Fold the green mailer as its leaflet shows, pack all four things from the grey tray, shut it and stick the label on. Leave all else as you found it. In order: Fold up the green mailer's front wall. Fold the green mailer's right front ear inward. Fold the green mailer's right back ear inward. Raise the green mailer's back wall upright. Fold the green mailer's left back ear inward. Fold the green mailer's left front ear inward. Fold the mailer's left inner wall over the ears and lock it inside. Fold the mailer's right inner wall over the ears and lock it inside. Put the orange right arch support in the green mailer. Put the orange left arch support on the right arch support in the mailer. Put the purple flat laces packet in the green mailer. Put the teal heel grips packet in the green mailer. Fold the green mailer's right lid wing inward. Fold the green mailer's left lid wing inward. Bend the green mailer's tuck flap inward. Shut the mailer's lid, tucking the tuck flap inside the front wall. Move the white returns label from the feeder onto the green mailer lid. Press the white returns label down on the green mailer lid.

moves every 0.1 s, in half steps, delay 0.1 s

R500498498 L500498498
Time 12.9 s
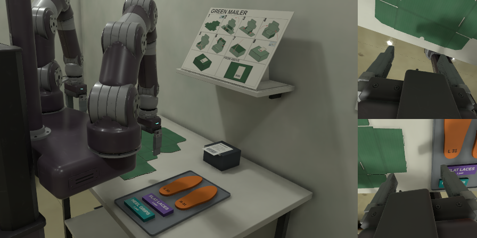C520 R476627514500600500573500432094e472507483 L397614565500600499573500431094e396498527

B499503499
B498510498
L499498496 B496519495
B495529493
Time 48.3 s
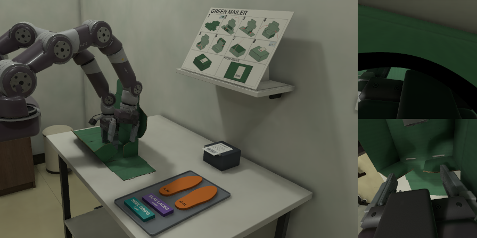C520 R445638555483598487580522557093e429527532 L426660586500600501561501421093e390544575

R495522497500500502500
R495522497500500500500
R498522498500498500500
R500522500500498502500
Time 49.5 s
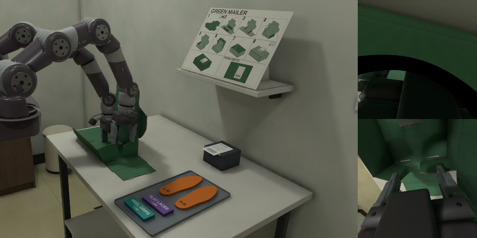C520 R447640556491599493581511558072e428524532 L426660586500600501561501421093e390544575

R500524502503500497497
R502526502503498495500
R502524500503498495497
R500526500505500495500
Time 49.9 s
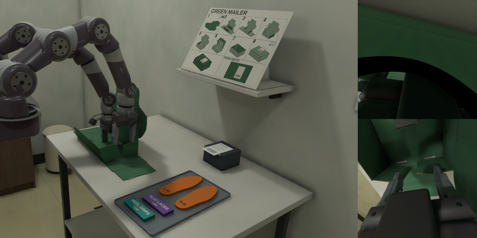C520 R448640557496600497581505558063e427524532 L426660586500600501561501421093e390544575

R500524500505500495497
R497522497497500505500
R495516495489498517506
R493514495485498524500
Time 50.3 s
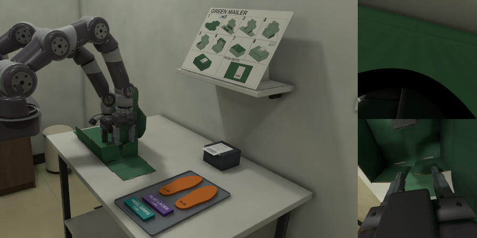C520 R448641557498600498582503558059e427523532 L426660586500600501561501421093e390544575

R493512495483500524531
R488508490484500522500
R483518485486500521500
R487518488
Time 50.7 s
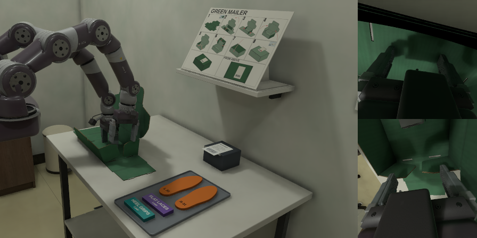C520 R446638556486598489580517557092e428525532 L426660586500600501561501421093e390544575

hold
R497518497
hold
hold
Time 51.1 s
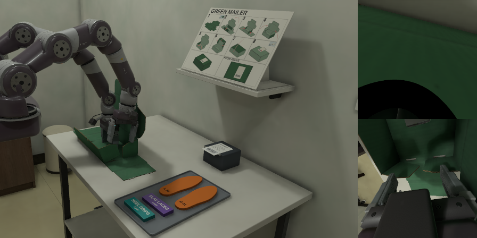C520 R444638555483598488580521557092e428526532 L426660586500600501561501421093e390544575

hold
R502518500
R502520500498500502500
R502520500500500500500
R500522498502500498500
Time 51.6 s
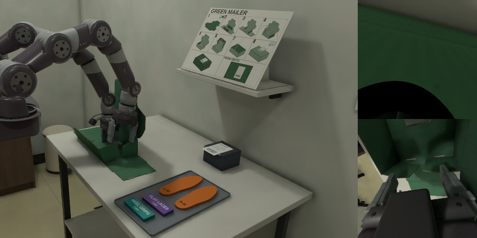C520 R445638555484598489580520557092e428526532 L426660586500600501561501421093e390544575

R500522498502500498500
R500522500502500498500
R502522500502500500500
R504522501500498500500
